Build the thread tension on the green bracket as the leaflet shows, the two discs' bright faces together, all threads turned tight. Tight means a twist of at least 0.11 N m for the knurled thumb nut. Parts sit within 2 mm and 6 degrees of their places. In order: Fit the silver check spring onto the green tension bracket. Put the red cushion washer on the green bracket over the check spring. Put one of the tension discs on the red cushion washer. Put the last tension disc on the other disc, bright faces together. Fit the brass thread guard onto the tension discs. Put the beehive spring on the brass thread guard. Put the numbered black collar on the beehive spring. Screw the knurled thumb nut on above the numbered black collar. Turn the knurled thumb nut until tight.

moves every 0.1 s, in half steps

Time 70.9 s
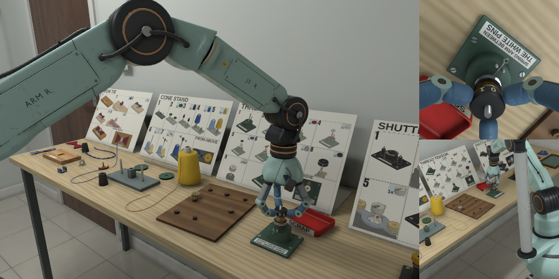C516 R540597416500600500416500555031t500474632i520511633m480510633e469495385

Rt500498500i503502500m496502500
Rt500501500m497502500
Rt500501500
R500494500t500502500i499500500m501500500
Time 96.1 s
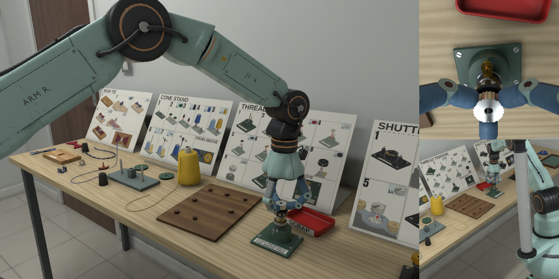C516 R541594415500600500526500403022t500481632i516508632m484509632e469494384

R500500502498622500500
R502500500500620500500
R502500500500618500500i493498496
R502500500498610500500t500503499i495498497m505497497
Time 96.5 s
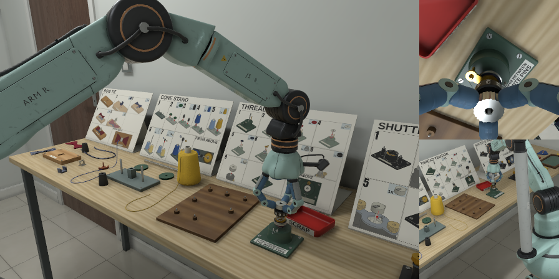C516 R541594415500600500440500420022t500481631i516509632m483509632e469494384

R500500500498570500500t500501500i498499499m502499499
R500500500500524500500t500499500i501500500m499500500
Rt500496500i503501500m497502500
Rt500495500i503502500m496502500
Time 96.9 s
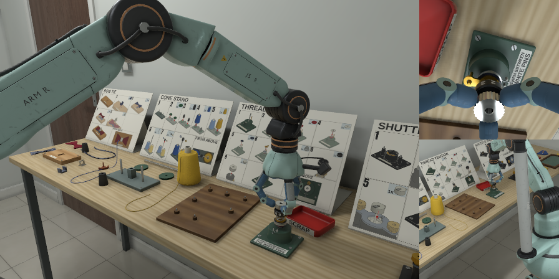C516 R541594415500600500418500442027t500478632i519510632m481510632e469494385

Rt500497500
Rt500498500i502502500m498501500
Rm499501500
Ri501501500
Rt500499501
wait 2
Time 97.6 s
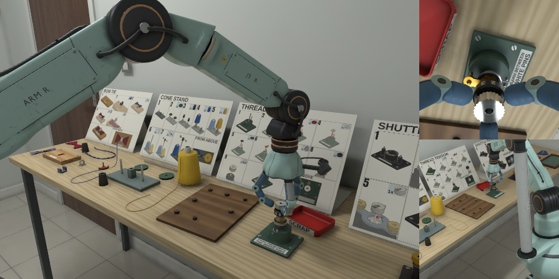C516 R541594415500600500418500442033t500475632i521512632m479512632e469494385

R500500500500450500500
R500500500500400500500
R500500502500382500500
R500500500502382500500
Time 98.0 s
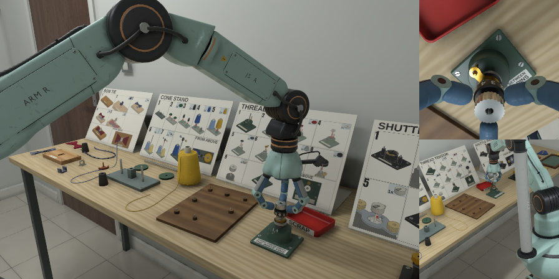C516 R541594416500600500475500403033t500475633i521512632m479512632e469494385

R500500500502380500500
R500500500500382500500
R500500500500382500500
R500500500500380500500
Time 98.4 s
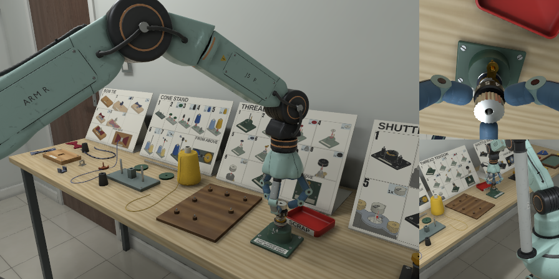C516 R541594416501600500559500420033t500475633i521512632m479512632e468494385

R500500500501378502500
R500500500501380502500
R502500500500378500500
R500500500500378500500
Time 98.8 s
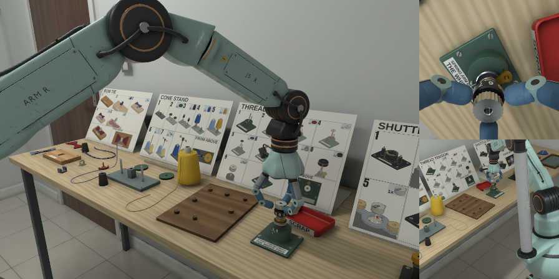C516 R541594416500600500599500485033t500475633i521512632m479512632e469494385

R500500500500378500500
R500500500500380500500
R500500500500380502500
R500500500500380502500
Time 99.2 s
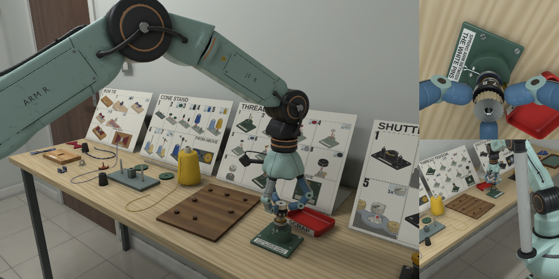C516 R541594416500600500565500576033t500475633i521512632m479512632e469494385

R500500500502378500500
R500500500502380500500
R500500500500380500500
R500500500500382500500
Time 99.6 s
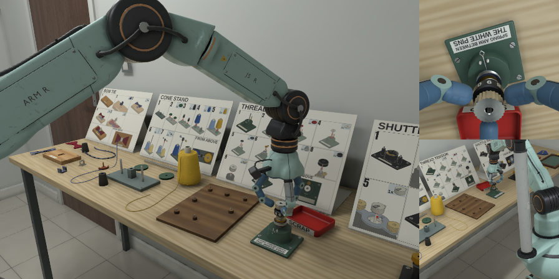C516 R541594416500600500492500600033t500475633i521512632m479512632e469494385

R500500500500380500500
R500500500500380500500
R500500500500380500500
R500500500500382502500
